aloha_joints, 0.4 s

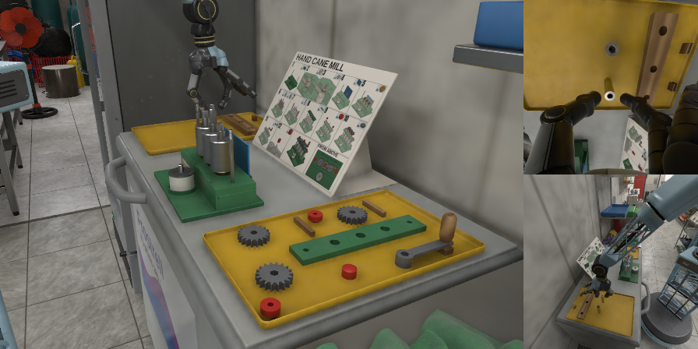R joints 4 48 -23 99 27 34 6, 715 -265 966, 5 -6 -100, 67 -73 8, 32, tips 0 -29 176, 30 122 159, 0 27 178, -30 125 157. Torso joints 631. Base. Camera -493 -784 1286, 88 26 -39, 29 -96 0
[0.075, 0.833, -0.407, 1.733, 0.464, 0.599, 0.099, 0.21, 0.000, -0.029, 0.176, 0.030, 0.122, 0.159, 0.000, 0.027, 0.178, -0.030, 0.125, 0.157, 0.631, 0.000, 0.000, 0.000]

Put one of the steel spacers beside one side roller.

[0.087, 0.860, -0.388, 1.733, 0.476, 0.568, 0.090, 0.21, 0.000, -0.029, 0.176, 0.030, 0.126, 0.155, 0.000, 0.027, 0.178, -0.030, 0.124, 0.156, 0.631, 0.000, 0.000, 0.000]
